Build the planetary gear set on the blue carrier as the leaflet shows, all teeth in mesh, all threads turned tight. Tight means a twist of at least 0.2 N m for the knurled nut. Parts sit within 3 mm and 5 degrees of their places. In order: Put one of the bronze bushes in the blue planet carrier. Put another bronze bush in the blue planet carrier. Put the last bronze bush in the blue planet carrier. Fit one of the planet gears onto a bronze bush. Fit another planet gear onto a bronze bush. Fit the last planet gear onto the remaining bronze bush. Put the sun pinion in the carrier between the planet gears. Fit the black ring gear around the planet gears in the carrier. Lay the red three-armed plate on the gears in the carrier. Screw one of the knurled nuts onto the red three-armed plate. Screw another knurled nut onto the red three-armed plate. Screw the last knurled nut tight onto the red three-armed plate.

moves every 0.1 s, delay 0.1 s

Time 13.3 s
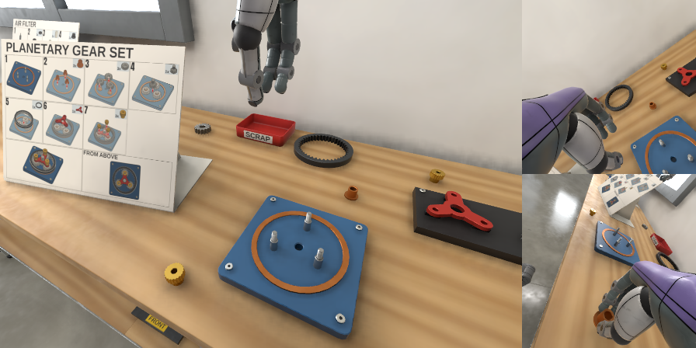C536 R574563258500600500432500574011t515532624i524558626m506557625r490541557e616531177 L503518315500600500456500410028t515475624i524432625m506432625r490460566e425502308 E526536

R458493533500504500500r499501499e514505563
R456498533500504501500e508502566
R456499533500504500500t501511497i498493497m500495498r500501499e503499567
R456500533501504500500t501513496m500494497
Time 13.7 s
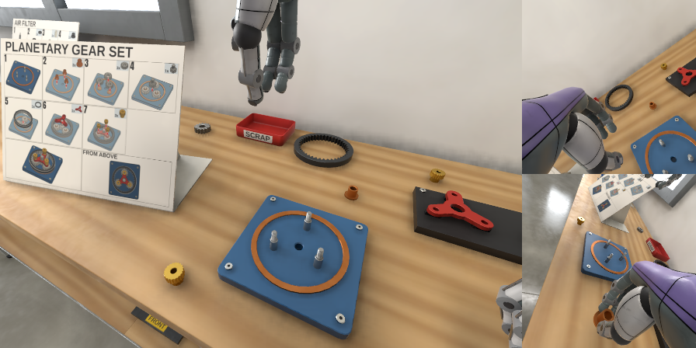C536 R556560271500600499437501578011t515532624i524558626m506557625r489542556e620532205 L503518315500600500456500410028t515475624i524432625m506432625r490460566e425502308 E526536

R457501533501504500500t501514496i498492497
R457501533501505501500
R458500533500505501500
R456500533500504500500e473493559
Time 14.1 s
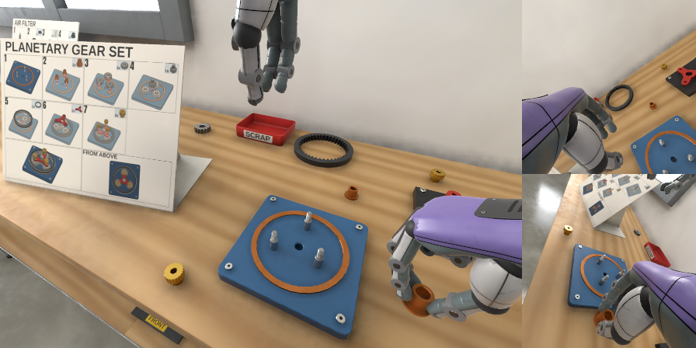C536 R537560285500600499442501581010t515532624i524558625m506557625r490543556e613531233 L503518315500600500456500410028t515475624i524432625m506432625r490460566e425502308 E526536

R456501533501504500500e469493554
R457501534501504500500e466493549
R459501532501504500500e465495543
R461503530501503500500e465495537
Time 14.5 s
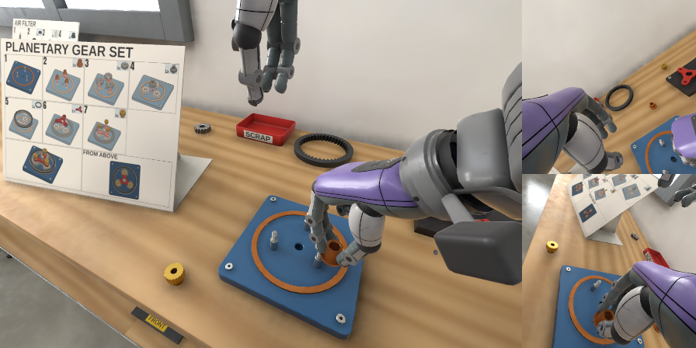C536 R519560299500600499447501584010t515532624i524558625m506557625r490543556e599528254 L503518315500600500456500410028t515475624i524432625m506432625r490460566e425502308 E526536

R465506527500503500500
R476508520
R487510511501501501500
R496508505
